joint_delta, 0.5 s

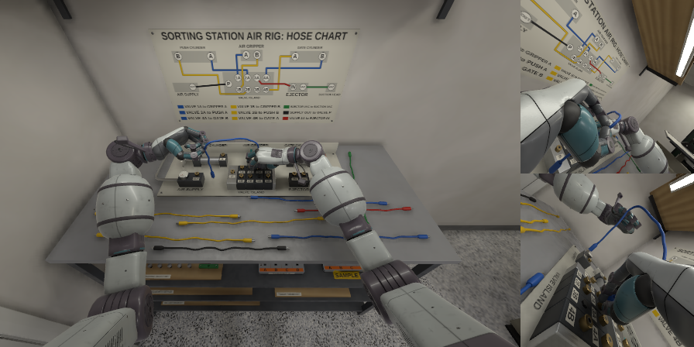R joints 39 15 -23 83 83 -59 -83, 757 21 75, 43 48 -77, -3 86 51, 0, tips 20 53 151, 33 65 154, 9 73 155. L joints 32 13 13 91 94 -88 9, 650 177 242, -33 -92 -21, -91 37 -21, 0, tips 24 -47 134, 28 -65 136, 9 -56 78. Torso joints 560. Base. Head 0 45. Camera 118 -1 663, 71 0 -71, 0 -100 0

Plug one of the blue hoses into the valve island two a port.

R488495505496506514461500t505522491i497489496m499483493 L503500500499501500500500t504478486i505521485m500500501 T499 B500500500
